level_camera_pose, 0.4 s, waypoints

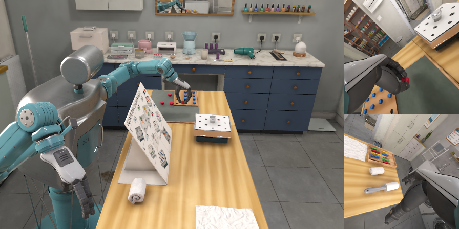R -229 516 574, 0 100 0, 71 0 -71, 96, tips 15 -12 123, 21 106 124, 4 106 125. L 67 669 1540, 0 100 0, -100 0 -8, 16, tips 15 -31 124, 24 -61 125, 6 -62 125. Base. Camera 1588, 0 44 90, 100 -1 0
R443629393500600500571500429096t500500500i500500500m500500500 L517667635500600500400500492016t500500500i500500500m500500500 B500500500

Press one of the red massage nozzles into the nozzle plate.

L536657605500600500400500500001t501490497i499505498m500505498
